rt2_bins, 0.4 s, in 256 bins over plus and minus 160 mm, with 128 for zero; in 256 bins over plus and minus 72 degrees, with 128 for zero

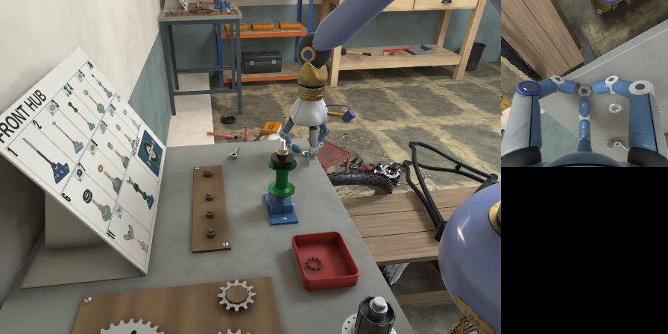R 210 -460 5, 0 0 -100, 96 27 -1, 26, tips 0 -21 133, 18 11 133, -19 11 133. Base. Camera 619 215 451, -31 -79 -53, -93 37 -1

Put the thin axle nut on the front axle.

0 128 128 128 128 128 128 233 128 130 128 124 126 128 131 126 128 128 128 128
